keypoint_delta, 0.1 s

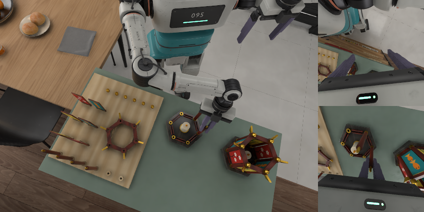R 245 807 177, -12 94 -32, 94 0 -35, 15. L 422 589 505, 0 100 0, 99 0 16, 128. Base. Camera 1772, 5 94 33, 100 -5 0

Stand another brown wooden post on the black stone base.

R500501500484500506516500494 L500500500
